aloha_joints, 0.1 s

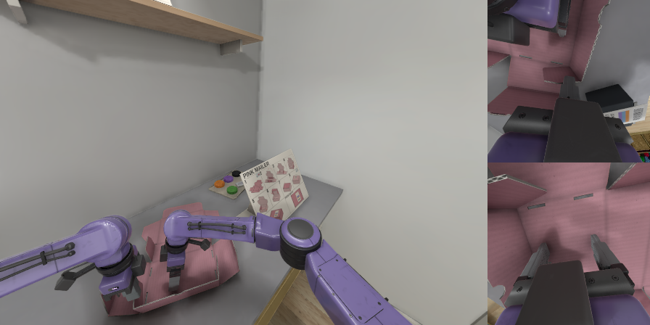R joints 89 3 85 67 -56 -87 -4, 531 100 818, -1 23 -97, 100 4 0, 83. L joints 120 49 64 114 -43 -97 0, 451 181 894, -1 0 -100, -100 -4 1, 0. Torso joints 639. Base. Camera 135 -27 1388, 87 -26 -42, -29 -96 0
[2.098, 0.860, 1.116, 1.981, -0.755, -1.693, 0.006, 0.00, 1.560, 0.058, 1.477, 1.172, -0.985, -1.516, -0.077, 0.89, 0.639, 0.000, 0.000, 0.000]

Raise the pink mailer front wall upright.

[2.053, 0.815, 1.114, 1.883, -0.783, -1.665, -0.057, 0.00, 1.544, 0.053, 1.472, 1.158, -0.993, -1.511, -0.096, 0.89, 0.638, 0.000, 0.000, 0.000]
